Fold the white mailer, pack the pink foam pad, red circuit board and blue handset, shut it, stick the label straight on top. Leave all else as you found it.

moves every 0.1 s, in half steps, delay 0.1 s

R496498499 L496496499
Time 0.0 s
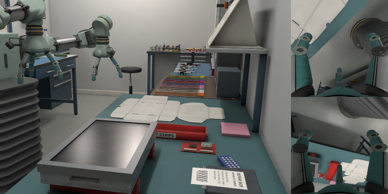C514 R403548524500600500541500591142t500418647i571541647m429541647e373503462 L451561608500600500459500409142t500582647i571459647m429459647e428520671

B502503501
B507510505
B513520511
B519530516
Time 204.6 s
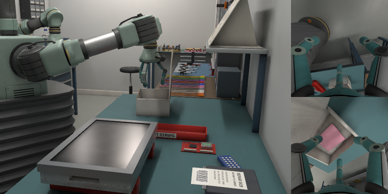C514 R506563579501600500401501489085t500445647i541524647m458525647e499505511 L383551655500600500492500600112t500564647i555468646m445469647e317517662

R465506357499512502500t500508500i495497500m505497500
R464500359498512501500t500511500i496498500m505497500
R469498357498512501500t500502500i496498499m504498499
R498500358499510502500t500509498i486492496m514492496
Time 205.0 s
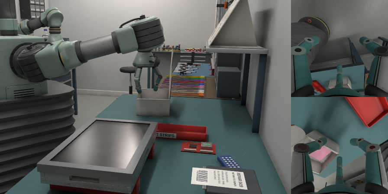C514 R500564552501600500400501497065t500457647i534519647m465520647e501506484 L383551655500600500492500600112t500564647i555468646m445469647e317517662

R530500361499512502500t500505500i499500500m501499500
R568500376499512502500t500510499i492495498m509495498
R593500391498512499500t500501501i506504502m495503502
R603500400498510499500
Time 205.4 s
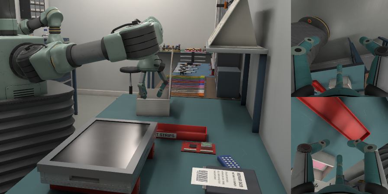C514 R507564527500600501400500505048t500465646i526515645m473515645e497510459 L383551655500600500492500600112t500564647i555468646m445469647e317517662

R602498402498510499500
R600498401498510499500
R599498399498510499500e485500473
R599498399499510498500
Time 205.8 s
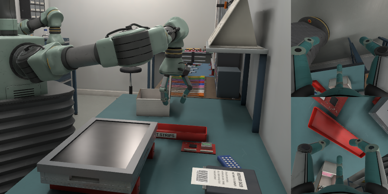C514 R527564508499600500401499511058t500462647i532519647m468519647e492514448 L383551655500600500492500600112t500564647i555468646m445469647e317517662

R600496401501512498500
R598498401499512498500
R593498405499510498500
R561496436499506498500
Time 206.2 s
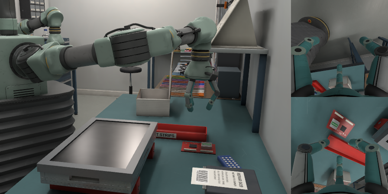C514 R547564489499600500402499519058t500462647i532519647m468519647e491514446 L383551655500600500492500600112t500564647i555468646m445469647e317517662

R526496472
hold
hold
hold
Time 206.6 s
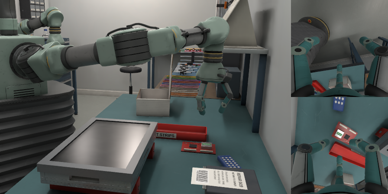C514 R553564483500600500402500521058t500462647i532519647m468519647e492513448 L383551655500600500492500600112t500564647i555468646m445469647e317517662

hold
hold
R497496503
hold
hold
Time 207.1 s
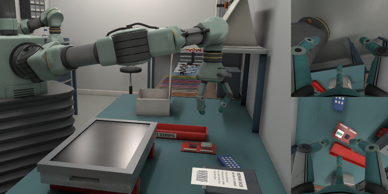C514 R553564484500600500402500521058t500462647i532519647m468519647e492513448 L383551655500600500492500600112t500564647i555468646m445469647e317517662

hold
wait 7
R496538499500490500500t500503499i497498499m503498499
R494580498500480500500t500510497i487492496m513492496
R494608498500474500500t500503499i496497499m504498499
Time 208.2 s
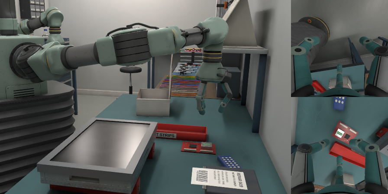C514 R553566484500600500402500519057t500463647i531519647m468518647e492514448 L383551655500600500492500600112t500564647i555468646m445469647e317517662

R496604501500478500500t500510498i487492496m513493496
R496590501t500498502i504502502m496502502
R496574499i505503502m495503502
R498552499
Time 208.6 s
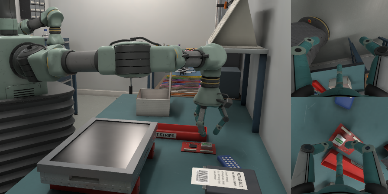C514 R552584484500600499400500506036t500471645i521512644m479513644e493522446 L383551655500600500492500600112t500564647i555468646m445469647e317517662

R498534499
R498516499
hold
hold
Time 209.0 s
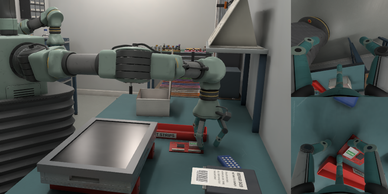C514 R552594484500600500400500505049t500467647i528516647m472516647e493525447 L383551655500600500492500600112t500564647i555468646m445469647e317517662

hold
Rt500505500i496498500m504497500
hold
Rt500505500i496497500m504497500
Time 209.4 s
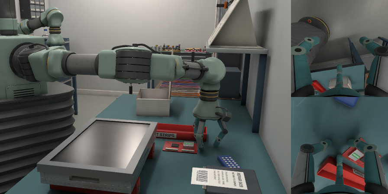C514 R552595484500600500400500505048t500468647i528516647m472516647e493525446 L383551655500600500492500600112t500564647i555468646m445469647e317517662

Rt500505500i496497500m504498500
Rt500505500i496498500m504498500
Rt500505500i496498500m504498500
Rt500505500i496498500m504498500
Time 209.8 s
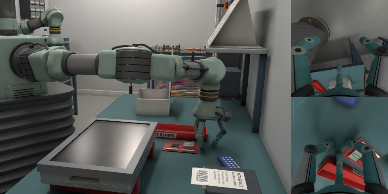C514 R552595484500600500400500505035t500475647i522513647m478513647e493525446 L383551655500600500492500600112t500564647i555468646m445469647e317517662

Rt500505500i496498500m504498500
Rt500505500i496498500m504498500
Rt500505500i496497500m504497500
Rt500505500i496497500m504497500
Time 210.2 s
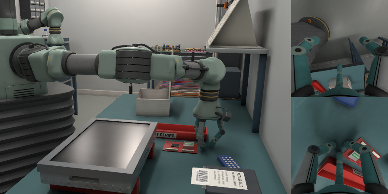C514 R552595484500600500400500505024t500481647i518510647m482511647e493525446 L383551655500600500492500600112t500564647i555468646m445469647e317517662

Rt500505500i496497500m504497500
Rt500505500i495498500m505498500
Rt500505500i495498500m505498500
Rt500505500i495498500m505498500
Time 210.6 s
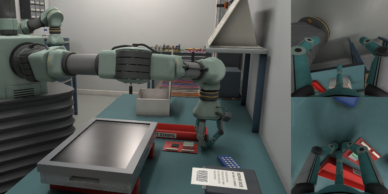C514 R552595484500600500400500505012t500488647i513507647m487507647e493525446 L383551655500600500492500600112t500564647i555468646m445469647e317517662

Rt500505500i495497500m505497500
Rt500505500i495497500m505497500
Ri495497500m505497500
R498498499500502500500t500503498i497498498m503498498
